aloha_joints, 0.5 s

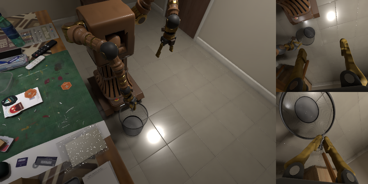R joints 104 -19 7 90 -5 7 80, 485 -52 444, 30 17 -94, 77 54 35, 2. L joints 164 20 17 116 -29 -56 29, 388 230 808, 0 0 -100, 0 100 0, 100. Torso joints 114. Camera 900 -339 1428, -44 33 -83, 53 85 6
[2.856, 0.352, 0.295, 2.030, -0.511, -0.970, 0.505, 1.00, 1.823, -0.325, 0.126, 1.575, -0.095, 0.131, 1.400, 0.02, 0.114]

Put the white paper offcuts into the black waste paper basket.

[2.855, 0.351, 0.295, 2.030, -0.512, -0.969, 0.505, 1.00, 1.498, -0.334, 0.026, 1.314, -0.036, 0.271, 1.395, 0.04, 0.114]
